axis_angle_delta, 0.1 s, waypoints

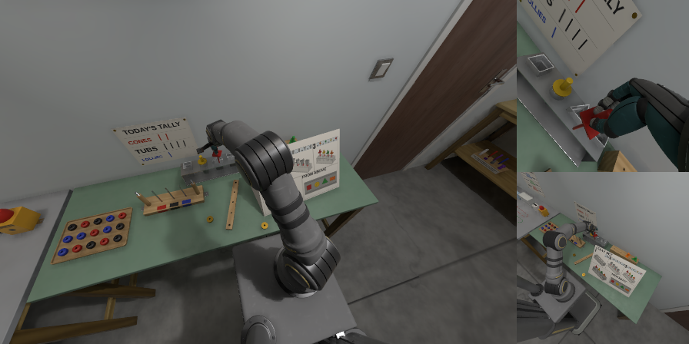R 581 186 197, 0 0 -100, 98 20 0, 7, tips 13 30 104, 18 49 104, 3 51 105. Base. Camera 11 140 758, 58 -16 -80, -26 -97 0

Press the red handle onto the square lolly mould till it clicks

position: 2.4 10.8 -0.1; rotation: 0.04 0.01 1.00 13.9; gripper: 0.0; thumb: 0.0 0.8 -0.2; index: 0.0 -0.3 -0.1; middle: 0.1 -0.6 -0.3
base: 0.0 0.0 0.0
